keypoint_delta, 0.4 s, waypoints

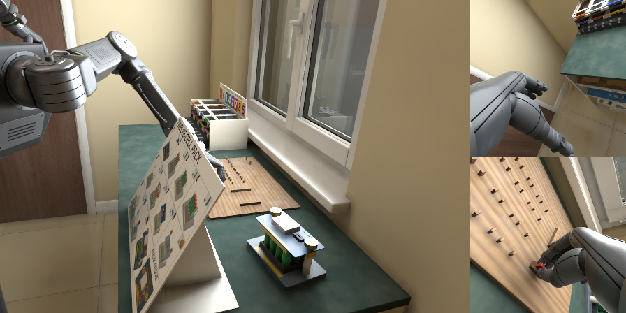R -38 471 898, 10 95 -31, 95 0 31, 1, tips 13 32 104, 20 46 105, 6 45 106, -8 33 49, -18 33 45. L -677 152 1160, 0 100 0, -28 0 -96, 81, tips 13 10 103, 18 -89 104, 3 -90 105, -11 -90 102, -24 -88 86. Base. Camera 500, 2 38 93, 100 -6 0

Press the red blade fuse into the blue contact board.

R501480501502500500494500496t501512496i500495498m499494496r500500499l500501499 L501500500499500500499499500 B500500500
